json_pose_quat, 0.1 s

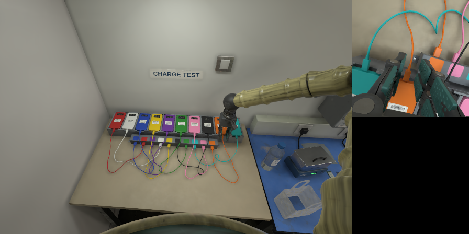R 695 -413 902, -10 2 -99, 27 96 -1, 27. Base. Camera 131 -17 1676, 70 -14 -70, -19 -98 0
{"arm": {"position": [0.695, -0.413, 0.902], "rotation": [0.053, -0.134, -0.989, -0.004], "gripper": 0.027}, "base": [0.000, 0.000, 0.000]}

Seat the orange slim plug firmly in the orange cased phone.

{"arm": {"position": [0.696, -0.413, 0.888], "rotation": [0.036, -0.134, -0.990, -0.003]}}
